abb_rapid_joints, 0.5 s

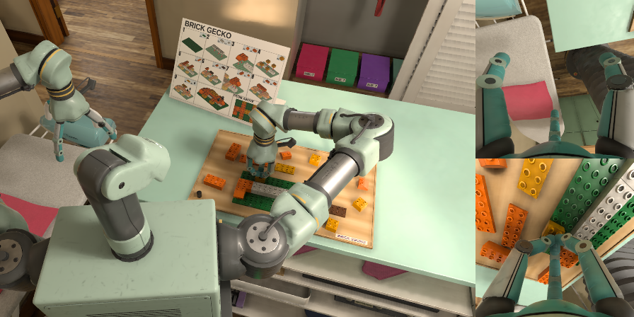R joints 100 53 -113 114 -116 87 54, 444 -277 50, 0 1 -100, -94 35 0, 0, tips 0 -6 146, 6 2 146, -5 3 146. L joints 108 45 -89 109 -116 122 -67, 450 220 234, 0 0 -100, 0 -100 0, 142, tips 0 82 147, 71 -41 147, -71 -41 147. Torso joints 372. Base. Camera -279 -141 970, 65 -6 -76, -7 -100 2
T_ROB_R: MoveAbsJ [99.6,53.4,-113.0,113.7,-116.1,87.2,54.2], vmax, fine, tool0;
T_ROB_R: g_MoveTo 0.0;
T_ROB_R: Set_thumb [0.0,-6.1,146.4];
T_ROB_R: Set_index [5.6,2.4,146.3];
T_ROB_R: Set_middle [-4.5,2.9,145.8];
T_ROB_L: MoveAbsJ [108.0,45.1,-89.4,108.8,-115.7,122.0,-67.0], vmax, fine, tool0;
T_ROB_L: g_MoveTo 142.1;
T_ROB_L: Set_thumb [0.0,82.0,146.6];
T_ROB_L: Set_index [71.1,-41.0,146.5];
T_ROB_L: Set_middle [-71.1,-41.0,146.5];
Set_torso [372.5];
Set_base [0.0,0.0,0.0];

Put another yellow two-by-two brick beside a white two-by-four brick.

T_ROB_R: MoveAbsJ [102.7,58.3,-114.1,106.2,-113.4,89.9,42.7], vmax, fine, tool0;
T_ROB_R: Set_thumb [0.0,-3.3,141.4];
T_ROB_R: Set_index [-1.2,-1.5,139.5];
T_ROB_R: Set_middle [2.4,-1.0,139.3];
T_ROB_L: MoveAbsJ [108.1,45.2,-89.3,109.1,-115.6,122.1,-66.8], vmax, fine, tool0;
Set_base [0.1,0.0,0.0];
